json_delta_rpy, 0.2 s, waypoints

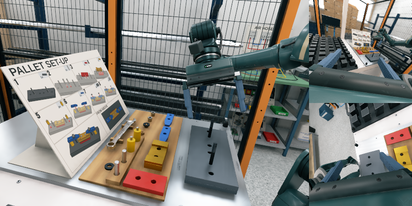R 407 -231 198, 13 58 -81, 71 -62 -32, 110. L 439 278 287, 31 -95 -7, -95 -31 3, 110. Base. Camera 751 78 376, -46 -81 -37, -88 46 8

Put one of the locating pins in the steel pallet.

{"right": {"position": {"x": 11.4, "y": -16.3, "z": -13.9}, "rotation": {"roll": -9.7, "pitch": 2.1, "yaw": -12.7}}}
